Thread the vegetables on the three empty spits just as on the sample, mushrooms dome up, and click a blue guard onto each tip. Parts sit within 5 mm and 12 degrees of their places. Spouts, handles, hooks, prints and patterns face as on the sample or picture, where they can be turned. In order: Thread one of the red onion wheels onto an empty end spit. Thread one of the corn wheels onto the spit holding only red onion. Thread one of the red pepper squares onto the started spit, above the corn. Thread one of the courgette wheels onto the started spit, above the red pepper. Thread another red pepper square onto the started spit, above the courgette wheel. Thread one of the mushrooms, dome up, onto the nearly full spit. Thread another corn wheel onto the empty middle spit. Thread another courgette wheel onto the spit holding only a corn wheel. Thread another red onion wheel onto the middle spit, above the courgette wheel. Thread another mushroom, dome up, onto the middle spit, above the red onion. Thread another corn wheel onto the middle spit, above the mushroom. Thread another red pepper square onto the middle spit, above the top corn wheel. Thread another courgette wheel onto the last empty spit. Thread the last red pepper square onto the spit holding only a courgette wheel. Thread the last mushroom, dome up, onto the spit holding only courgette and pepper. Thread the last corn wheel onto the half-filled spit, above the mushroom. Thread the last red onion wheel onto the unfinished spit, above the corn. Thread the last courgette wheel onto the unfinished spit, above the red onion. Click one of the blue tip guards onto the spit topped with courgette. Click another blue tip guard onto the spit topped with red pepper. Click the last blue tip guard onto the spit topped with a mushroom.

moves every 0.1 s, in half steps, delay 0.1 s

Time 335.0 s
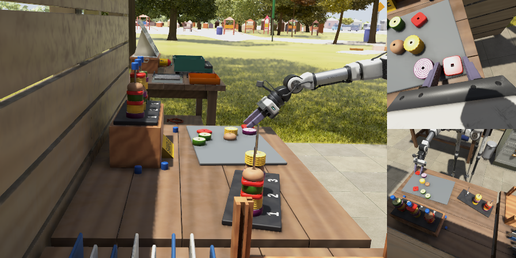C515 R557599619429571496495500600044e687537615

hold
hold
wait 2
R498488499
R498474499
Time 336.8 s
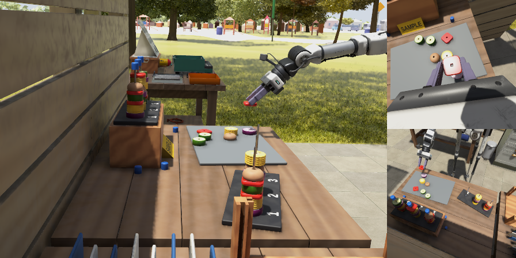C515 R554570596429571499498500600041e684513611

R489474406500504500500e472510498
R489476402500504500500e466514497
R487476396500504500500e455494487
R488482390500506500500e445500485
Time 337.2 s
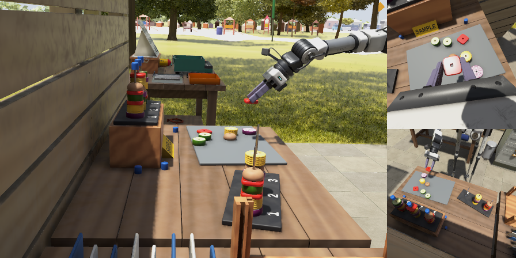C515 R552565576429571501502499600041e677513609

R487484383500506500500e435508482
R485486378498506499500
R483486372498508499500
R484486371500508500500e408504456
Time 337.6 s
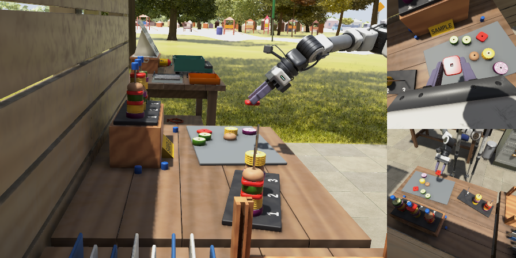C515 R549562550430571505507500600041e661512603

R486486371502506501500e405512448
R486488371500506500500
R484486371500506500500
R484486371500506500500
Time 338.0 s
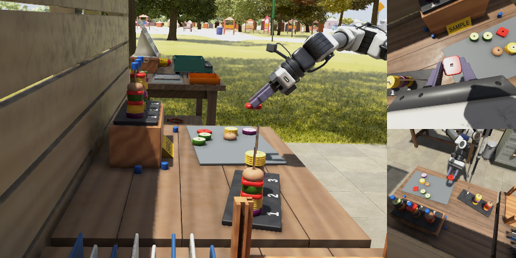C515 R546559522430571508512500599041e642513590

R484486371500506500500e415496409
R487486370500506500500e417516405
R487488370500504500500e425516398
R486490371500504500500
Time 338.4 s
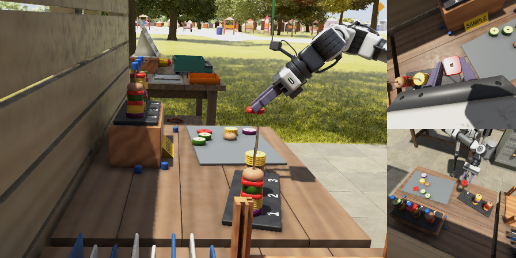C515 R543556494431571511516499599041e624514569

R485492378499504502500
R487496388
R490506413
R494514439500500500500
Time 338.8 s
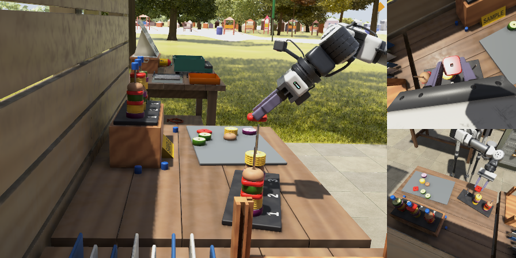C515 R541556470431571513518500598041e615514548

R497518470
R499516488
R498512499
R500510500
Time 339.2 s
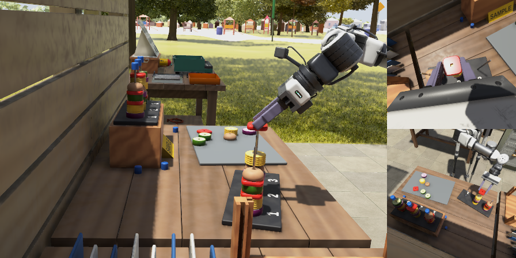C515 R540559466431571513518500598041e614516544

hold
hold
hold
R501502503
R501506503
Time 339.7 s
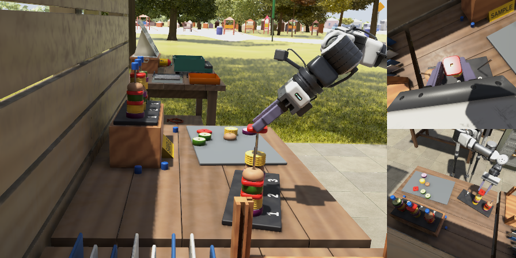C515 R540560466431571513518500598041e614516544

R501512503
R499516502
R500520500
R500528500
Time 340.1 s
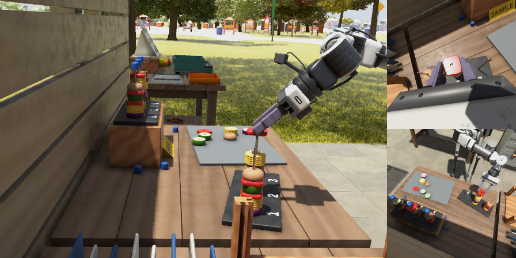C515 R540562467431571513518500598041e613518544

R500548500
R500564500
R500558500
R500540500
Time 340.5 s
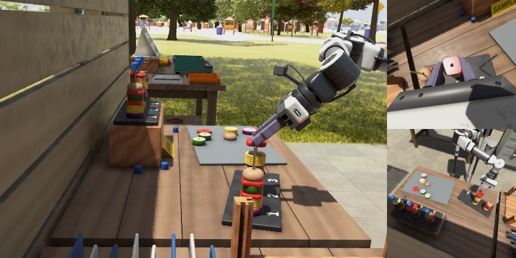C515 R540571467430570513518500598041e612522544

R500522500
hold
R500512500
hold
R500512500501500498512
R499508502
R500502500
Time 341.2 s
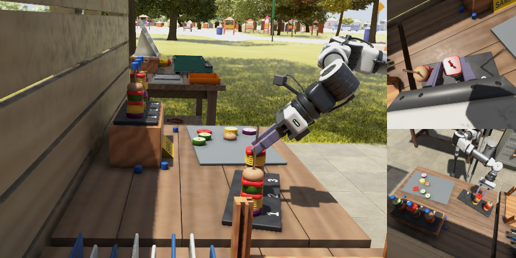C515 R540573467430570513518500598041e612523544

hold
R500494500
hold
hold
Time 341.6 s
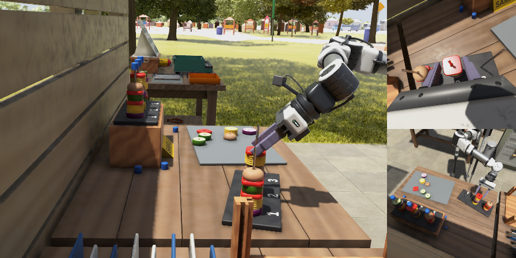C515 R540573467430571513518500598053e612523544

hold
hold
R500488500
R500474500
R498464504
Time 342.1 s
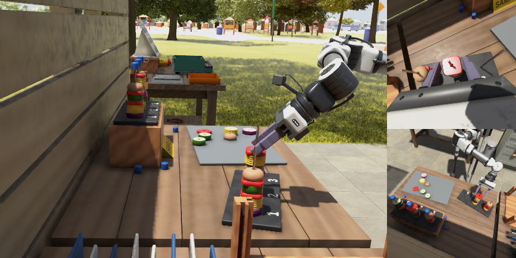C515 R540572467430571513518500598053e612522544

R497462510
R494466526
R491476542
R487488560500502500500
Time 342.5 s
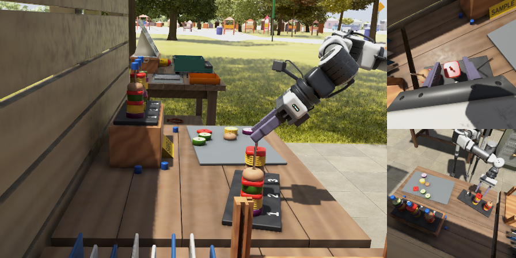C515 R539564471430570513518499598053e614518549

R483496574
R478506593500502500500
R475514608500502500500
R474520620500504500500
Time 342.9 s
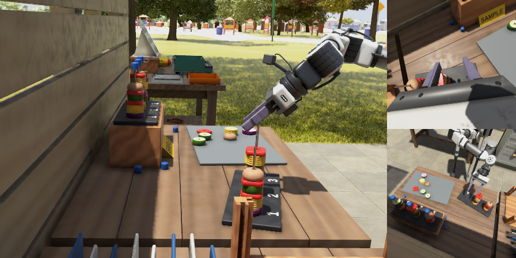C515 R535564488430570514519500598053e619519563

R471526626500504500500
R469530629500504500500
R471532630500504500500e540516565
R472532628500504500500e539516558
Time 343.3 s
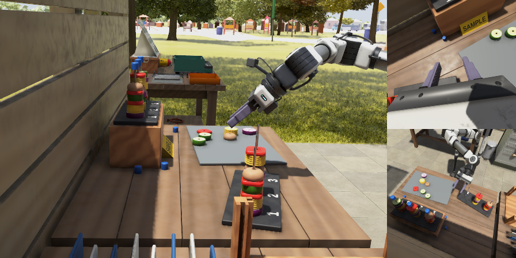C515 R529570515431571516522500598053e627523578

R471532626500504500500e536518550
R471534626500504500500
R473536627500504500500
R473538627500506500500
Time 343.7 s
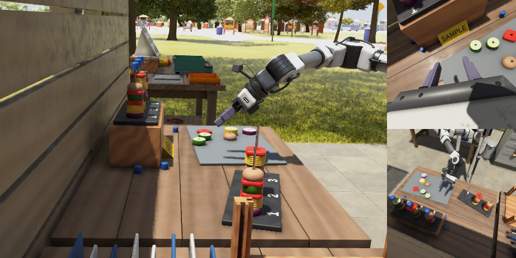C515 R522577542432571518525500597053e635528588

R472540624
R473540611500502500500
R478540596500502500500
R484538575
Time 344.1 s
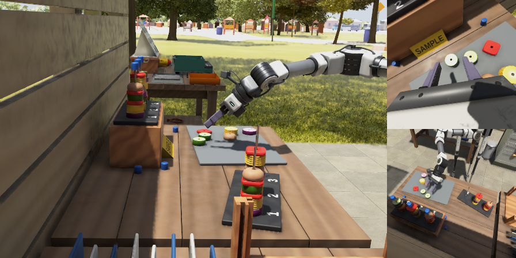C515 R517585567432571519527500596053e639535593

R488534552
R493524528
R498516513
R498508504
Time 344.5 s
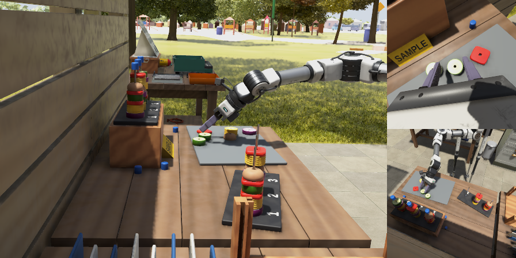C515 R514592577432571520528500596053e640538594

R499502502500502500500
hold
hold
R501500498
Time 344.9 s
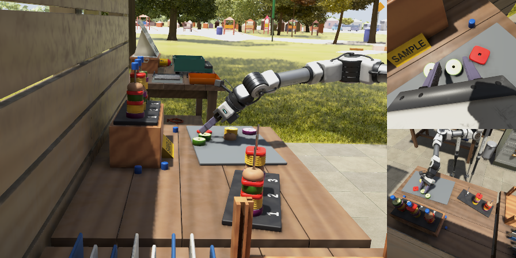C515 R514593577432571520528500596053e639539594

R500504500
R501510503
R501512503
R501512503
R501512503
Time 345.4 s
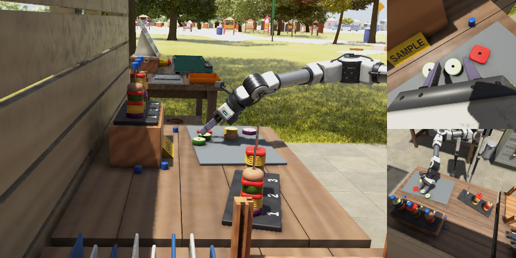C515 R514594577432571520528500596053e640540594

R500512500
R500512500
R500512500
R500512500
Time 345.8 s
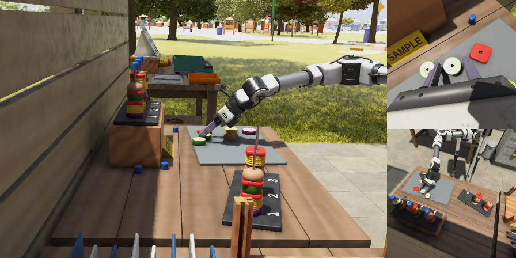C515 R515597578432571520528500596053e639541594

R500510500
hold
hold
R500500500500500500484
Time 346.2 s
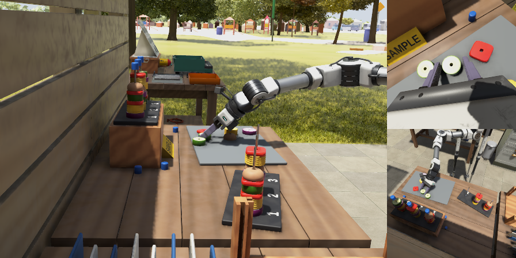C515 R515599578432571520528500596053e639542594

hold
hold
hold
hold
hold
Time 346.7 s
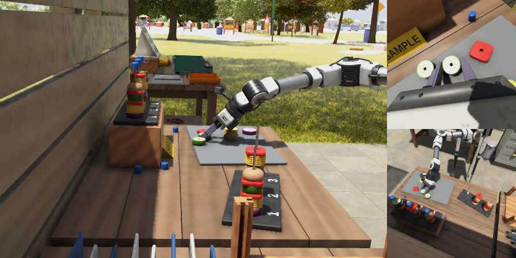C515 R515599578432571520528500596041e639542594

hold
R500500500500500500496
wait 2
R500488500
R501476498
R502466496e500474500
R502460492
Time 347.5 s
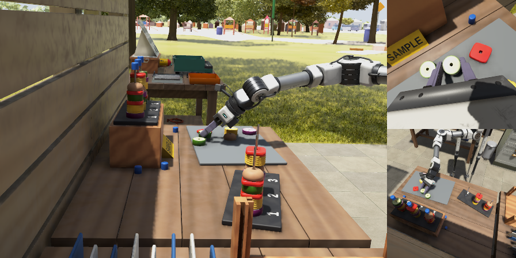C515 R515594577432571520528500596041e640539594

R506458478
R511456463500498500500
R519456447
R524454432500498500500
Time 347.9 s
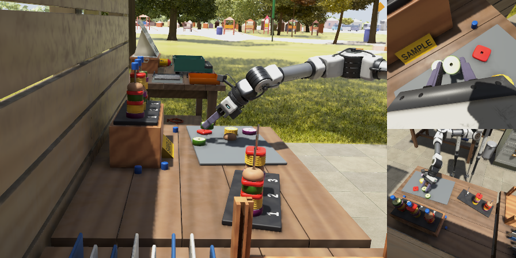C515 R517585570432571520528500596041e640533594

R528452414500496500500
R531450402500496500500
R536452393500496500500
R536454388500494500500e482460473
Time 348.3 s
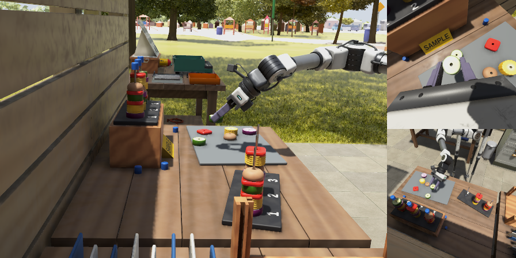C515 R524575550431571518525500597041e638527592

R536456387
R537456385501496498500
R537458385499494497500
R537458385498494499500
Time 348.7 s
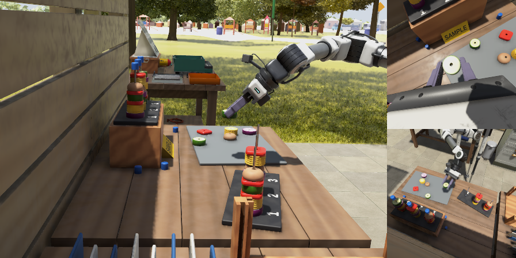C515 R532565525431571515521499598041e633519584

R538462387500496500500
R538462387500496500500
R536468393
R530476404500498500500
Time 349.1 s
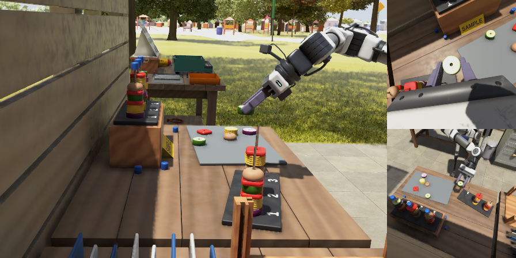C515 R540557502431571513519500598041e627514573

R524492427
R515504450
R508512475
R503514490
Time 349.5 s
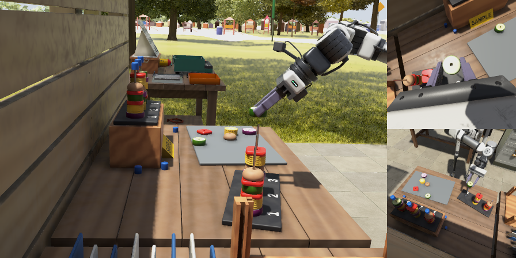C515 R544557490431571513518499598041e622513565

R500512500
R500508500
R500506500
hold
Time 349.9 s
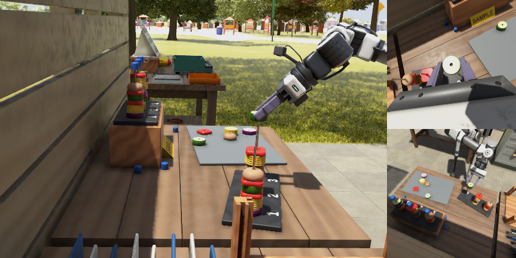C515 R544559490431571513518500598041e622514565

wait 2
R501502503
R503506504
R503510504
R502516501
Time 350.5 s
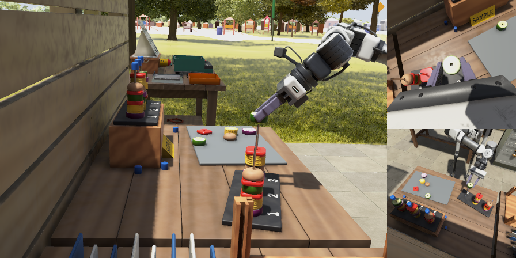C515 R545560490431571513518500598041e622514566

R500522500
R500528500
R500546500e496514500
R500570500
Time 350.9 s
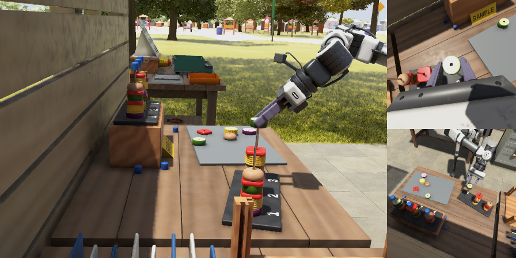C515 R545564490430570513518500598041e621516566

R500586500
R500590500
R500588500
R500588500
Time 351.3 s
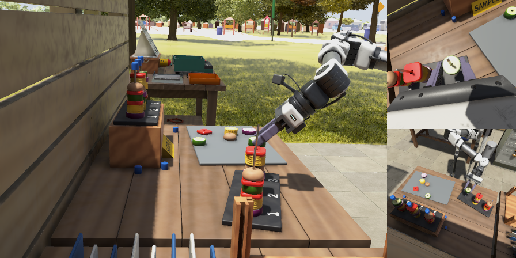C515 R545580490430570513518500598040e619524565

R500588500
R500584500
R500566500
R500546500
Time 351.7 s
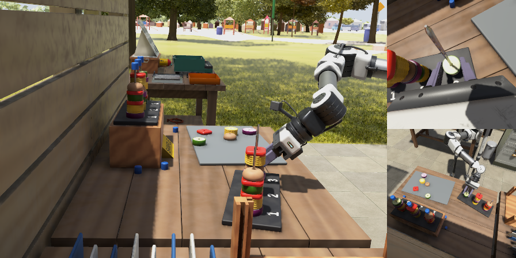C515 R545596490430570513518500598040e617533564

R500526500
hold
hold
R502510501499500497513
R500502500
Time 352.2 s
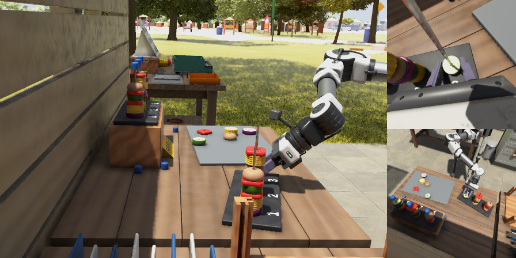C515 R545598490430570513518500598040e617534564

hold
hold
R500500500
hold
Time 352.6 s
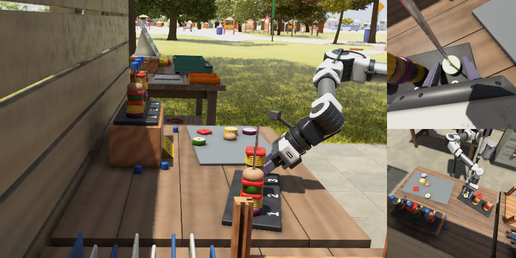C515 R545599490430571513518500598053e617534565

hold
hold
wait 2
R512496499
R524492496e502486501
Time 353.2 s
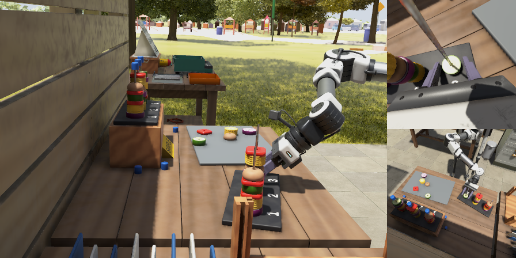C515 R545598490430571513518500598053e618533565

R537488496
R547484500
R542484514501502498500
R531484528501504498500
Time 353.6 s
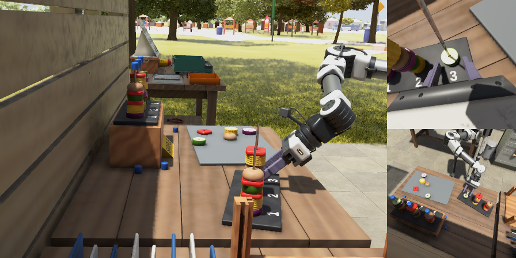C515 R553595490430571513518500598053e619530567

R519488549500506500500
R505490569500508500500
R489490588500514500500
R480490601500518500500e539486552
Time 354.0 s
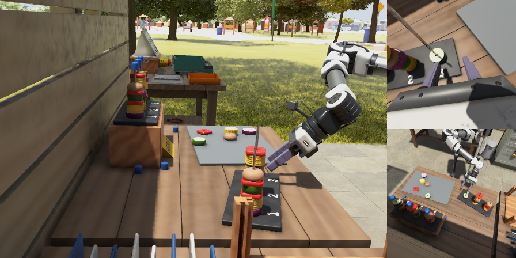C515 R556593502431571517523500597053e625528577

R472490615500522500500e542484551
R465490625500524500500
R459490627500528500500
R458492626500530500500
